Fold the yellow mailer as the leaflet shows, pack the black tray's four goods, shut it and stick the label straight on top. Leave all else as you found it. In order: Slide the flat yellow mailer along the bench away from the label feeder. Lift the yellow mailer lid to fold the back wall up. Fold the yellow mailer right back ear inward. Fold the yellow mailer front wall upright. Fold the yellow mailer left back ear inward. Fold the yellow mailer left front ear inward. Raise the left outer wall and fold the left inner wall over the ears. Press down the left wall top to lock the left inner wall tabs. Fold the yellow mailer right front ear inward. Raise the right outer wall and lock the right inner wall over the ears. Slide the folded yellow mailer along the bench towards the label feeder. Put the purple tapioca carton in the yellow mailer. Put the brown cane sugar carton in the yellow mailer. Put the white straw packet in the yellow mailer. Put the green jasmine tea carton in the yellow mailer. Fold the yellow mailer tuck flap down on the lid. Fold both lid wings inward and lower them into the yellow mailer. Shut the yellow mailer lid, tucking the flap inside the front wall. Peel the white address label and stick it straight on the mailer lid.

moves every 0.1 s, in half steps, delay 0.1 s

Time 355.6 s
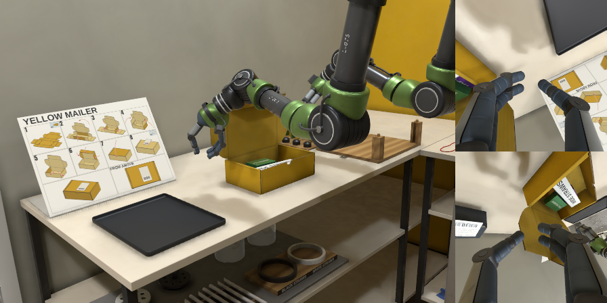C517 R553582637431571486500480402022t500480645i512519647m488519647e637560559 L474594569469593522406473481022t500520645i512481647m488481647e553559487

R488468534520474523500 L514476522549560450500
L509452530559558462500
L500428538568554473500
L487402539577548484500
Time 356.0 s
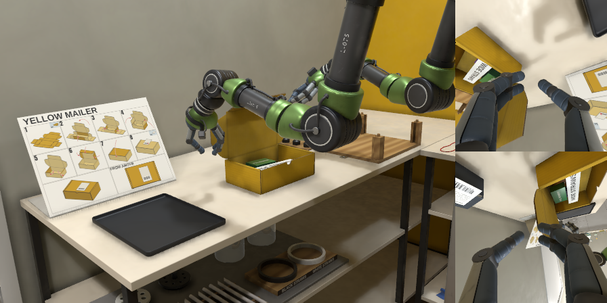C517 R550574646423559477526496404022t500480645i512519647m488519647e635558566 L477593572509590543401506509022t500520645i512481647m488481647e548559486

L477388538577540491500
L478408528562526496500
L485440517
hold
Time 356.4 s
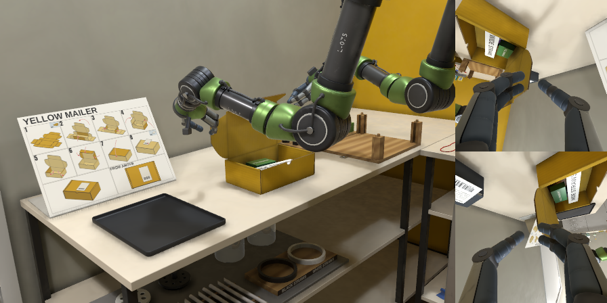C517 R550574646422559477527498404022t500480645i512519647m488519647e635558566 L475577579532564570408505538022t500520645i512481647m488481647e543558485

hold
hold
hold
R492512484502500503500i500499500m500499500 L517512508503502501500m500501500
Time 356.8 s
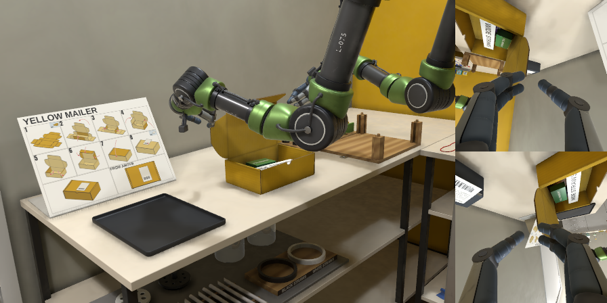C517 R550574646422559477527498404022t500480645i512519647m488519647e635558566 L474574580534558574408502540022t500520645i512481647m488481647e542558485

R482524471503500505500t500503499i500497499m500496499 L528524518504502502500t500499500i500501500
R473536462t500499500i500499500m500499500 L538534526
R470536465t500501500 L540536529
R471532469 L535532525
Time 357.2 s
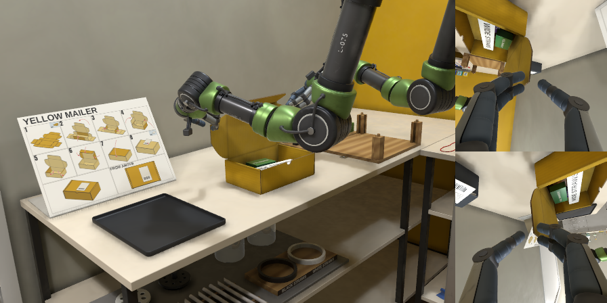C517 R547577643421557478527499404019t500481645i512518646m488517646e636559563 L478577583534558574409501541020t500519645i512482647m488482647e544558485

R476524477 L527526520501500502500
R485516484 L518516512
hold
hold
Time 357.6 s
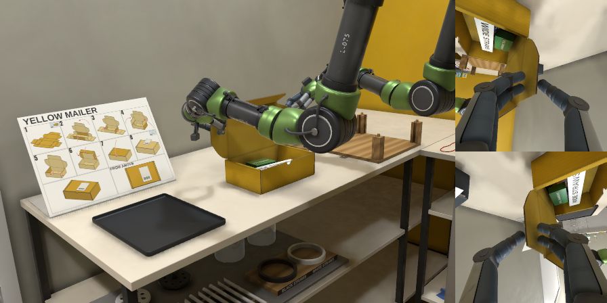C517 R544581639421557478527499404019t500481645i512518647m488517647e636559561 L481581586534558575409500541020t500519645i512482647m488482647e546559484

Rt500503500i500496500m500496500 Lt500496500i500504500m500504500
Rt500504500i500495500m500495500 Lt500495500i500505500m500505500
Ri500495500m500495500 Lt500495500i500505500m500505500
Rt500504501i500495500m500495500 Lt500495500i500505500m500505500
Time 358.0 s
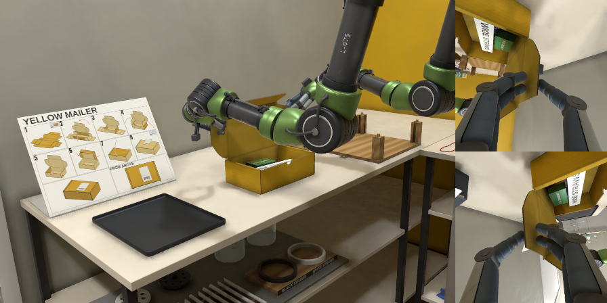C517 R544582639421557478527500404013t500484645i512515647m488514647e636560561 L482581587534558575409500541013t500516645i512485647m488486647e547559484

R500498500t500504501i500495500m500494500 Lt500495500i500505500m500505500
Rt500505500i500495500m500494500 Lt500495500i500505500m500505500
Rt500506500i500495500m500499500 Lt500501500i500505500m500501500
Rt500501499i500495500 Lt500501500i500505500
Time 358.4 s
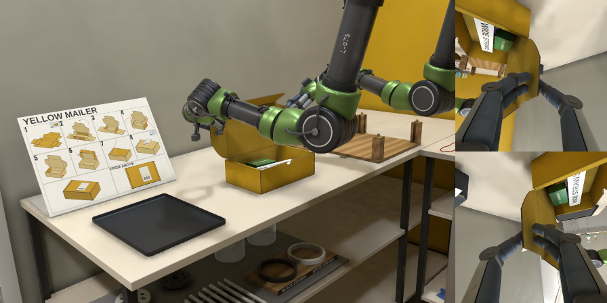C517 R543581639421557478527500404005t500488646i512509647m488510648e636560561 L482581586534558575409500541004t500511646i512491647m488489647e547559484

Rt500505497i500497498m500493497 Lt500494498i500503499m500505498
Rt500514493i500491495m500485494 Lt500484493i500509495m500513495
Rt500522488i500485492m500478490 Lt500476488i500514492m500519491
Rt500523487i500484492m500478489 Lt500477487i500517491m500521490
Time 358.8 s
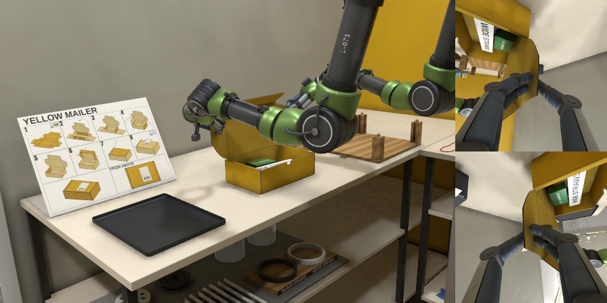C517 R543582639421557478527499404000t500491645i512505645m488510647e636560561 L482582587534558575409500541000t500509645i512495646m488490647e547559484

hold
L502498499500500500500m500521490
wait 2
L501498497
hold
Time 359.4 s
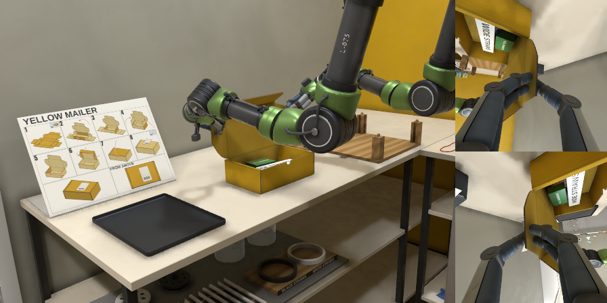C517 R543582639421557477527499404000t500491644i512505645m488509647e636559561 L482582587534558574409500542000t500508644i512495645m488491646e547559484

hold
R509500487501516497500 L511500491498486501500
R514500477501530497500 L520502483497470499500
R518500465500544496500 L531502478494456499500
R517500460500552496500 L537502476494450499500
R512500456497554495500 L542500480494446499500
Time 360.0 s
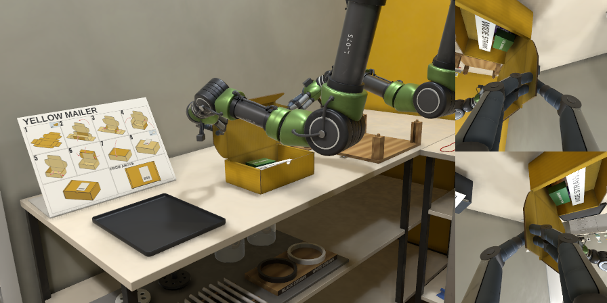C517 R544582638420558484519499402000t500491644i512505645m488509647e639560555 L483582586528558576406501534000t500508644i512495645m488491646e552560481

R506500458497554495500 L544500486496444498500
R501498457497554495500 L542500492496444498500
R497498459496556498500 L544498498495444496500
R491498460496556498500 L542498502497444495500
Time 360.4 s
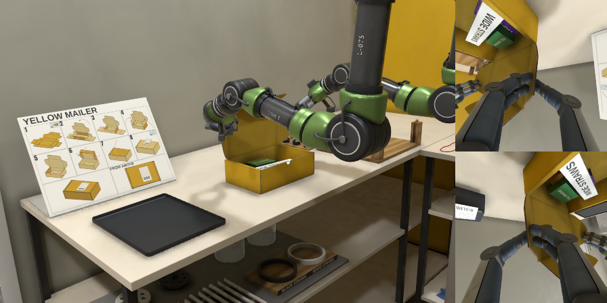C517 R546582631421561508488497401000t500492644i512505645m488508646e645561546 L489582583504561579400503503000t500508644i512495646m488492646e561561474

R488496463494556499500 L540498507497444495500
R482496464494556499500t500520489i500483491 L538498511500444496500
R480496465494556499500 L539498516498444494500t500480489i500518490m500518491
R473496465494554499500 L540498522498444494500
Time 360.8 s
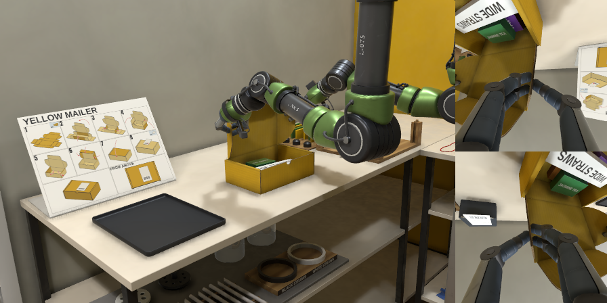C517 R545582626427562529460495409000t500492644i512506646m488506646e647561544 L495582583483563576403505475000t500507644i512494646m488493646e563561471

R468496466496552500500 L538498526498446494500
R473496472496538500500 L530498521500460496500
Ri500481489m500483491 L520498513i500520488m500516491
hold
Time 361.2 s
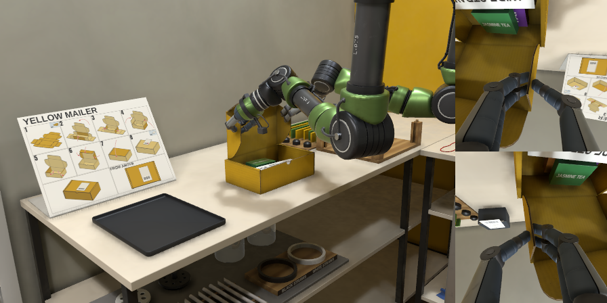C517 R541582622438563546436493423000t500492643i512507646m488505646e642561547 L499582586465564569414508449000t500507644i512493646m488494646e562561477

hold
R498498494
Rt500519490i500479488m500484492
R500500493501500502500 L507502500501502502500t500481490i500522488
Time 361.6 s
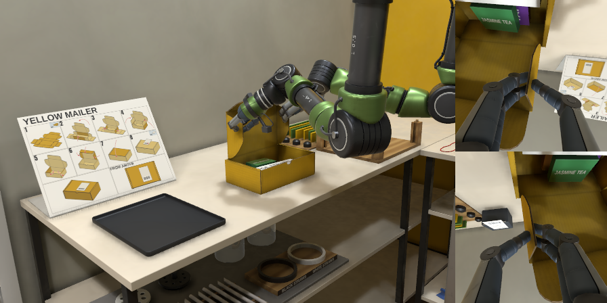C517 R541582621440563548433492426000t500493643i512507646m488505646e640561547 L500582587462564567417508445000t500507643i512492646m488494646e561561478

R510510482510500508500 L519510488508502509500
R524522468520500516500 L530522473519502519500
R536536456528498525500 L542536459529502527500
R543548449536498529500 L547548451537502531500
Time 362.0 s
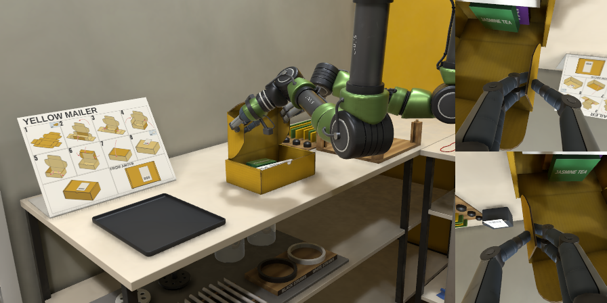C517 R542582620438560551432493427000t500492643i512507646m488505646e643561546 L501582586460560569417507445000t500507644i512492646m488494646e563561475

R542560447538496533500 L547560451539502532500
R538570452540498533500 L542570454540502533500i500523487m500515492
R534578457539498534500t500518491i500478487 L538578459539502534500
R529582464538498533500 L532582465539502534500
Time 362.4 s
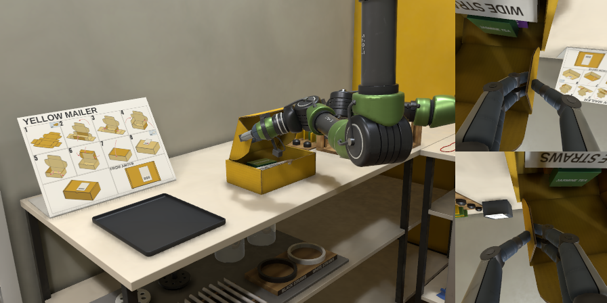C517 R548589613430537561433497426000t500492643i512507646m488505646e657561541 L507589578451537579416504446000t500507643i512492647m488494645e566561460

R522580472536496529500 L526580474534504531500
R516572480530496524500 L519570481531504525500
R509550487520498516500 L512550490
L508530495510502508500
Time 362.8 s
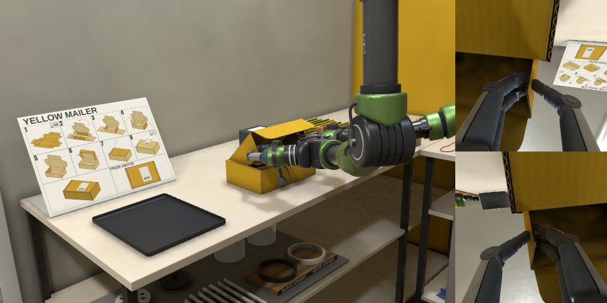C517 R552599608425512566434500425000t500492643i512507646m488505646e660560542 L511600574447512584416500446000t500507643i512492647m488494645e565560457

R501516497 Lt500482491i500524486
hold
hold
Ri500477486m500486492
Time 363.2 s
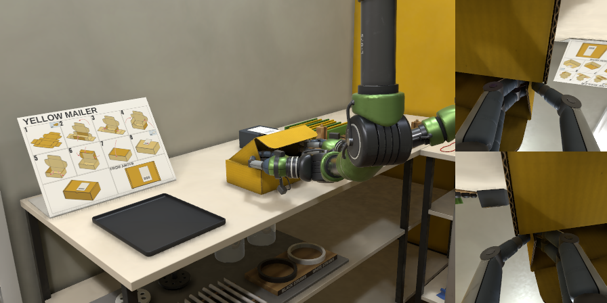C517 R553603608425505566434501425000t500492644i512507646m488505646e658561542 L512603573447506585415499447000t500507644i512492647m488495645e565561459

Lt500486493i500519490m500511495
Lt500495498i500507497m500504499
Lt500501500i500499500m500499500
Lt500502500i500498500m500498500
Lt500503500i500497500m500497500
Lt500503500i500496500m500496500
Lt500505501i500494500m500494501
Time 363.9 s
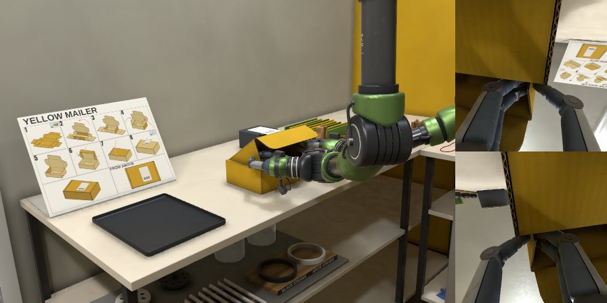C517 R553603608425505566434501425000t500492644i512507646m488505645e658561542 L512603573447507585415499447002t500511644i512490647m488493645e565561459

Lt500506501m500494501
Rt500518491i500476485m500486493 Lt500506501m500495501
hold
Lt500502500
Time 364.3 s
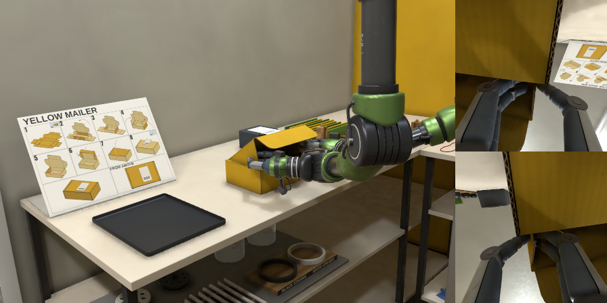C517 R553603607425505566434501425000t500492644i512507646m488505645e658561543 L512603573447507585415499447015t500518646i512485647m488487646e565561459

hold
L501500497m500499500
L507498486t500499500
L518498469
L530496450t500498500
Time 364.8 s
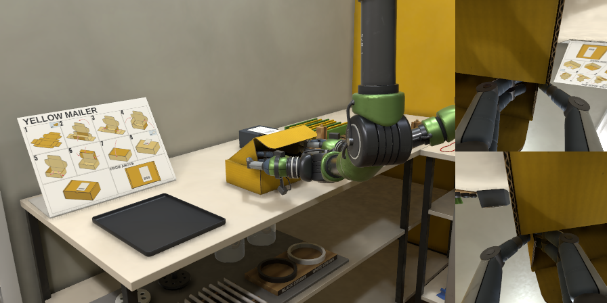C517 R553603607425505566434501425000t500492644i512507646m488505645e658561542 L512603573447507585415499447018t500520646i512484647m488485646e565560459

L540494436t500498500
L544494429t500498500
L540494422t500498500
Rt500517492i500476484m500486494 L506494406
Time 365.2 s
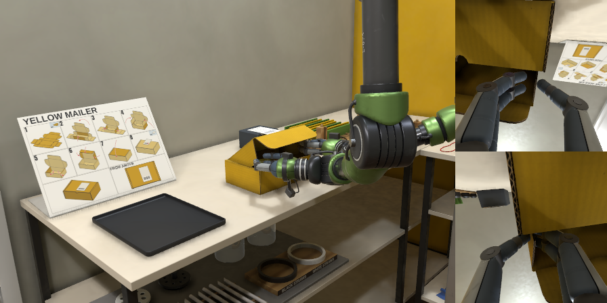C517 R552603607425505566434501425000t500492644i512507646m488505645e658561543 L517603565447507585415499447016t500518646i512484647m488485646e564559451

L470494394497502499500
L453480409482506495500
L462464437463512491500
L488442474445520485500
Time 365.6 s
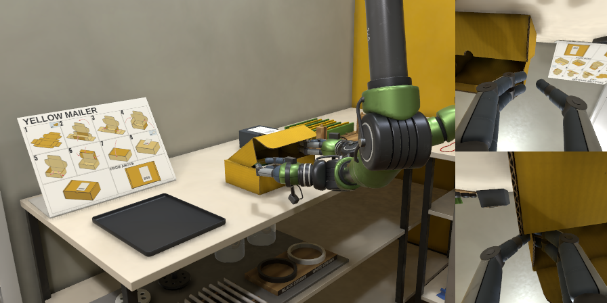C517 R552603607425505566434501425000t500492644i512506646m488505646e658561543 L516602550448509585415498448015t500517646i512484647m488484646e566555437

L512428500434528486500
L522422516429536486500
L523426525427542490500t500504500i500496500m500496500
L517434534427546494500t500506500i500493500m500493500
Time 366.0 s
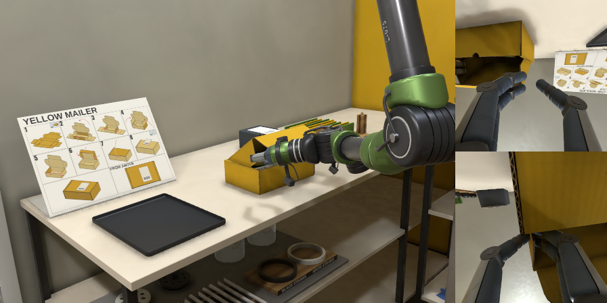C517 R552603607425505566434501425000t500492644i512506646m488505646e658561543 L515594548460540583409491460015t500517646i512484647m488484646e574550428

L511442543430550498500t500503500i500497500m500496500
L510450556431554504500t500509500i500490500m500490500
L513456565433556507500t500504500i500497500m500497500
L522462574434558509500t500511500i500489500m500489500
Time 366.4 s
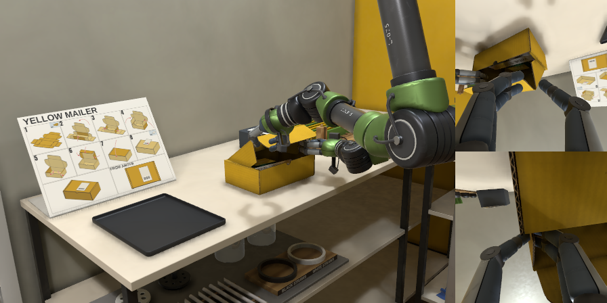C517 R552603607425505566434501425000t500492644i512506646m488505646e658561543 L518585553480569569402484487027t500522646i512479647m488478647e576554437

L530470580434560509500t500503500i500497500m500497500
L540478588435560506500t500510500i500490500m500490500
L544490595436560503500t500503500i500497500m500497500
Ri500476484 L547500598437558498500t500510500i500489500m500490500
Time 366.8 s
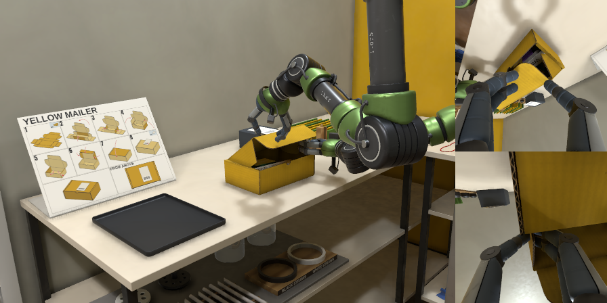C517 R552603607425505566434501425000t500492644i512506646m488505646e658561543 L522581565494589546405481523043t500531646i512471647m488471647e568560457

L546506601435558492500t500503500i500497500m500497500
L542506599435558485500t500510500i500490500m500490500
L536504596439556480500t500503500i500497500m500497500
L528508584444554476500t500510500i500489500m500489500
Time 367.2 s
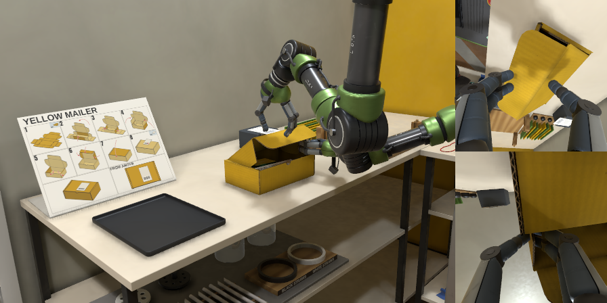C517 R553603607425505566434501425000t500492644i512506646m488505646e658561543 L529582580505599513417497555058t500538646i512463647m488463647e560560485

L522518571452548476500t500516500i500484500m500484500
L513536546468534483500t500521500i500479500m500479500
L508548523i500484499
L503542508t500508499
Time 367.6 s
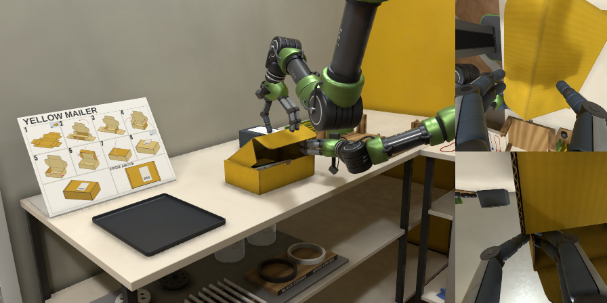C517 R553603608425505566434501425000t500492644i512506645m488506646e658560543 L533584591516597482435524572091t500555646i512447648m488447647e555553509

L500526500i500497499
hold
hold
hold
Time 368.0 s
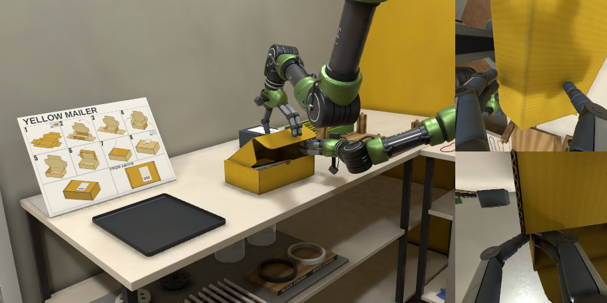C517 R553603607425505566434501425000t500492644i512506645m488505646e658560543 L534590592517596479438527573107t500562645i512439647m488439647e554553510

hold
R501498497500500500500 L501500497
Rt500517492i500475483
hold
Lt500501500
hold
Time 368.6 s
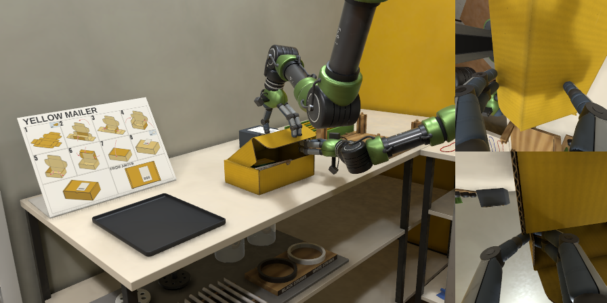C517 R553602607425504566434501424000t500492644i512506645m488506646e658560542 L534590592517596480437527573107t500563645i512438647m488439647e554553509

R501498497500500500500
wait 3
Rt500513494i500481488m500489495 Lt500500501
Rt500505499i500493497m500496499
Rt500499500i500501500m500501500 Lt500499501
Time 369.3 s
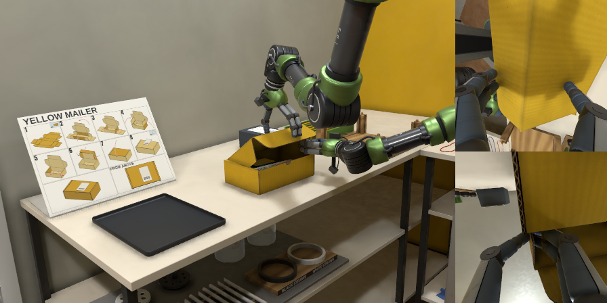C517 R553602607425504566434501425000t500492644i512506645m488506646e658560543 L534590592517596480437527573108t500564645i512438647m488439647e555553509

Rt500498500i500502500m500502500 Lt500499500
Rt500497500i500503500m500503500
Rt500496500i500504500m500504500
Rt500494500i500506500m500507500 Lt500499500
Ri500506500 Lt500499500
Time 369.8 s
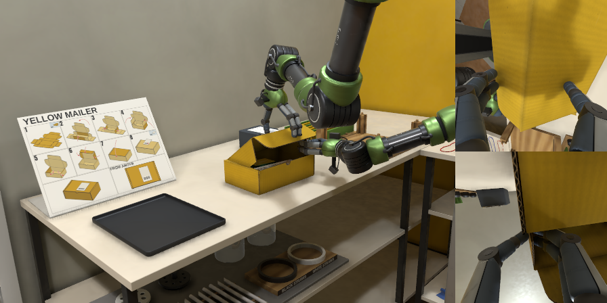C517 R553602607425504566434501424004t500487645i512509646m488509646e658560542 L534590592517596480437527573108t500563646i512438647m488439647e555553509

Rt500498501i500504501m500505500
Ri500503501
hold
hold
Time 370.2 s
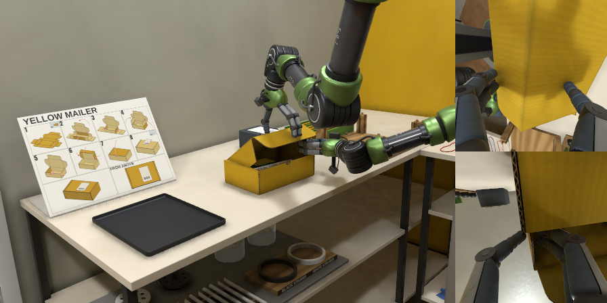C517 R553602607425504566434501424014t500484646i512515646m488515646e658560542 L534590592517596480437527573107t500563645i512438647m488439647e555553509

R502500496
R512502490498500497500 Lt500498500
R526504478
R543502463498500497500
R556498450
R564496444
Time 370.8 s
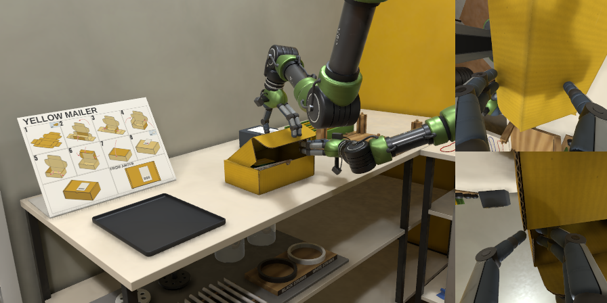C517 R554603606425506565434501424014t500484646i512515646m488516646e661560542 L534590592517596480437527573107t500563645i512438647m488439647e555553509

R571494447
R593494478
R608494516499502498500
R586492556485508488500
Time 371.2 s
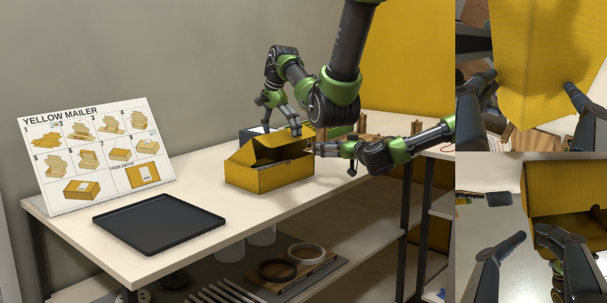C517 R566602598425507565434501424014t500484646i512515646m488516646e672558544 L534590592517596480437527573107t500563645i512438647m488439647e555553509

R543486582472516478500 Lt500499501
R490480592454518465500
R451476591444516460500
R429476589432506458500 Lt500498501
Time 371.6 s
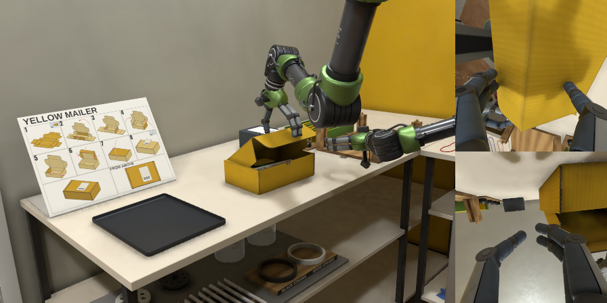C517 R576601608430521568430499429014t500484646i512515646m488516646e678555536 L534590592517596480437527573108t500564645i512438647m488439647e554553509

R419476585427498461500t500496500i500504500m500504500
R420476587423486466500
R421476589423478469500t500496500i500504500
R422476590423470473500t500495500i500505500m500505500
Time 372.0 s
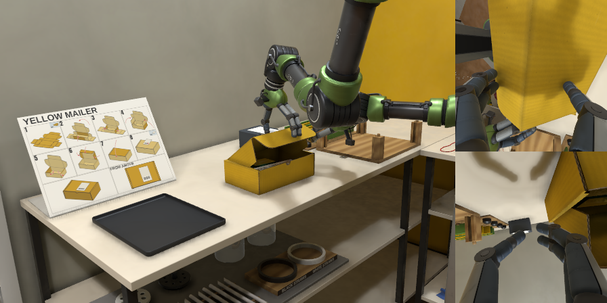C517 R565600622440558555427489433019t500481646i512518646m488518646e660560537 L534590592517596480437527573107t500563646i512438647m488439647e555553509

R420482587424462478500
R409494573424458482500t500493500i500507500m500507500 Lt500498500
R395508551425456484500t500497500i500504500m500504500
R378520517429458489500t500493500i500508500m500508500
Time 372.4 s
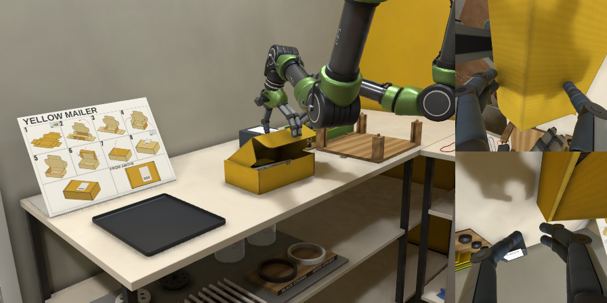C517 R554598634443579523434472430028t500477646i512522646m488522646e635560555 L534590592517596480437526573107t500563646i512438647m488439647e555553509

R365526482431460492500t500497500i500504500m500504500 Lt500497500i500502500m500502500
R360522449432464498500t500492500i500508500m500508500 L500504496501500502500t500495501i500504501m500504501
R363514424437468502500t500497500i500503500m500503500 L497508495506502506500t500488501i500510501m500509501
R370504405439472506500t500491500i500509500m500508500 L496512493510502508500t500479501i500516501m500515501
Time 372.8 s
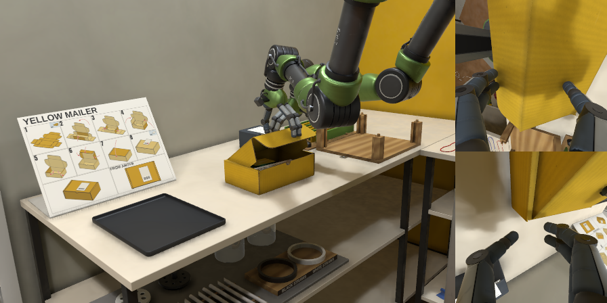C517 R533602635449582474449446433042t500470646i512529647m488530646e614550576 L534590592517596480437526573104t500562646i512440647m488440647e555553509

R384500394445476507500 L495514492511502510500t500476501i500517501m500517501
R411508398458484505500 L496512493511502510500t500487501i500509501m500509501
R440522410m500503500 L495510496511502510500t500490499i500510499m500510499
R469524437i500501500 L494512499514500510500t500496498i500507498m500507498
